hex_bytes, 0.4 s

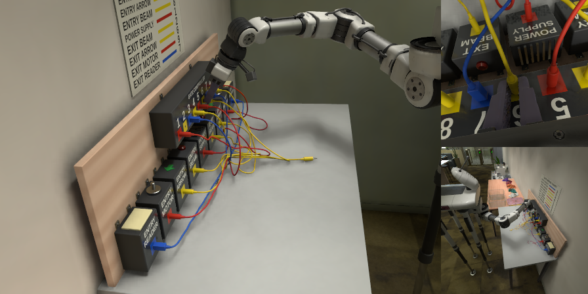R -69 432 1146, -50 86 11, -22 0 -98, 12. Base. Camera 643, -4 47 88, 100 8 0

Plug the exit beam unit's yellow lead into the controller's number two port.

8037FA7F77FD8077FCBE67FB8007FF
